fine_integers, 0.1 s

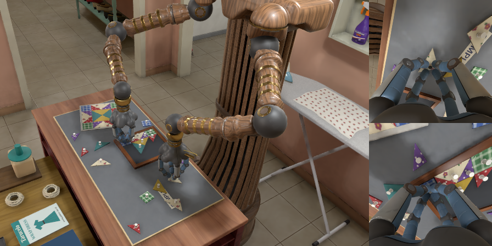R 599 -58 924, 0 0 -100, -30 95 0, 5, tips 0 -12 178, 12 0 179, 0 12 179, -12 0 178. L 506 262 922, -1 0 -100, 27 96 0, 17, tips 0 18 179, 19 0 179, 0 -18 179, -19 0 179. Base. Camera 1103 1229 2078, -44 -66 -61, -86 51 6
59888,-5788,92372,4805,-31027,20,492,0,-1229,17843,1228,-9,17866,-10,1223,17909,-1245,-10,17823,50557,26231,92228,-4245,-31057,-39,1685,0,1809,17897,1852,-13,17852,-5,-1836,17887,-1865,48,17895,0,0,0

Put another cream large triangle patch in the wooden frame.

59868,-5924,92194,4803,-31039,14,0,0,-182,17223,-466,-9,16865,-11,-536,16862,208,-11,16973,50569,26181,91468,-4250,-31074,-55,1654,0,1818,17898,1821,-13,17883,-4,-1847,17885,-1846,49,17910,2,2,3
